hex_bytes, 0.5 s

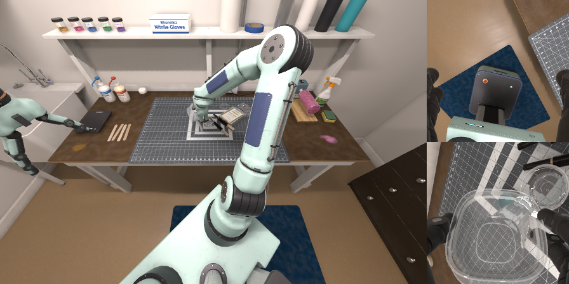R -93 595 705, -19 80 57, 39 60 -70, 105, tips 0 -67 177, 15 63 178, -15 58 178. L -519 389 281, 0 100 0, 45 0 89, 152, tips 0 92 177, 15 -91 178, -15 -91 178. Camera 1507, 0 79 61, 100 0 0

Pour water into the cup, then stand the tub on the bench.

79781E86D70698D6B168D800800800800800800800800800800800800800800800000800800800800800800800800800
